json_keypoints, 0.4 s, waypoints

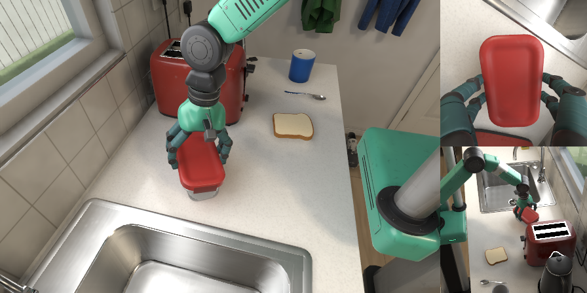R 9 544 77, -13 11 -99, -48 86 16, 91, tips 18 -55 147, 18 52 147, -18 53 147, -18 -55 147. Camera -337 397 502, 66 18 -73, 25 -97 -1
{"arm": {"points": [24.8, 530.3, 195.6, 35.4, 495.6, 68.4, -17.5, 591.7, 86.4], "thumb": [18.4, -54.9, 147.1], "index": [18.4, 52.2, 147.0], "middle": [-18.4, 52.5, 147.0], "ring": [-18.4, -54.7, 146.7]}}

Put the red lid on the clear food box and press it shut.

{"arm": {"points": [12.7, 549.0, 187.0, 29.5, 505.1, 66.5, -17.0, 589.5, 67.8], "thumb": [18.4, -33.1, 147.0], "index": [18.4, 17.0, 143.1], "middle": [-18.4, 17.3, 143.1], "ring": [-18.4, -16.9, 142.8]}}
